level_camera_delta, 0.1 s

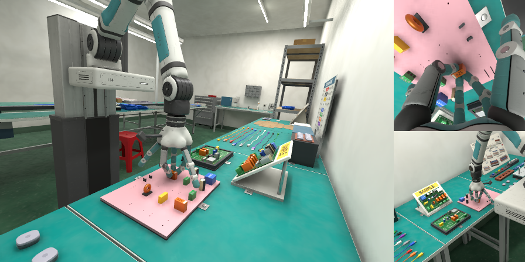R -54 251 516, 0 100 0, 50 0 87, 12, tips 0 -15 146, 103 -34 137, 7 11 146, -7 11 146, -104 -34 137. Base. Camera 275, 2 22 98, 100 -9 0

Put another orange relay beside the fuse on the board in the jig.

R500490501500500500488t500503498i498501501m498497498r501498499l503501502 B500500500
